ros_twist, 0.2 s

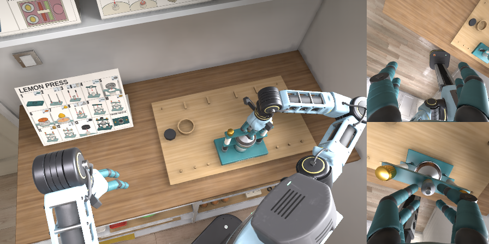R 315 -302 1093, 0 0 -100, -17 -99 0, 35, tips 18 -26 131, 19 25 131, -19 24 131, -19 -25 131. L 412 261 1386, 0 0 -100, 0 -100 0, 112, tips 19 66 131, 19 -66 131, -19 -66 131, -19 66 131. Base. Camera 173 210 2047, 33 -32 -89, -69 -72 0

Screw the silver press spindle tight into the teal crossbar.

right_twist: {linear: {x: 0.014, y: -0.037, z: 0.004}, angular: {x: 0.00, y: 0.00, z: 2.17}}
right_gripper: {position: 0.035}
right_thumb: {thumb_x: 0.000, thumb_y: 0.000, thumb_z: 0.000}
right_index: {index_x: 0.000, index_y: 0.000, index_z: 0.000}
right_middle: {middle_x: 0.000, middle_y: 0.000, middle_z: 0.000}
right_ring: {ring_x: 0.000, ring_y: 0.000, ring_z: 0.000}
left_twist: {linear: {x: 0.000, y: 0.000, z: 0.000}, angular: {x: 0.00, y: 0.00, z: 0.00}}
left_gripper: {position: 0.112}
left_thumb: {thumb_x: 0.000, thumb_y: 0.000, thumb_z: 0.000}
left_index: {index_x: 0.000, index_y: 0.000, index_z: 0.000}
left_middle: {middle_x: 0.000, middle_y: 0.000, middle_z: 0.000}
left_ring: {ring_x: 0.000, ring_y: 0.000, ring_z: 0.000}
cmd_vel: {linear: {x: 0.000, y: 0.000}, angular: {z: 0.00}}
